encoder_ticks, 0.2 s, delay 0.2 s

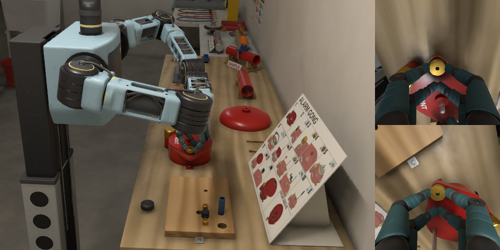R joints 80 7 -95 99 79 -86 -59, 357 63 79, 0 0 -100, -88 47 0, 19, tips 18 -17 130, 19 18 131, -19 5 127, -19 -5 127. L joints 97 65 -115 133 -101 74 62, 345 212 78, 0 0 -100, 99 -12 0, 19, tips 19 17 130, 19 -18 131, -19 -5 126, -19 5 126. Torso joints 773. Base. Camera 341 -1209 733, 0 91 -41, 100 2 4
2953,2130,970,3175,2942,1074,1377,19,18,-17,130,19,18,131,-19,5,127,-19,-5,127,3152,2785,741,3561,899,2894,2758,19,19,17,130,19,-18,131,-19,-5,126,-19,5,126,773,0,0,2048

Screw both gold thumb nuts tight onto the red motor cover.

2913,2173,1013,3193,2910,1038,2087,4,18,11,116,19,-21,106,-19,-23,107,-19,23,107,3189,2835,700,3601,891,2896,1993,4,19,-11,116,19,22,106,-19,20,109,-19,-20,109,772,0,0,2048
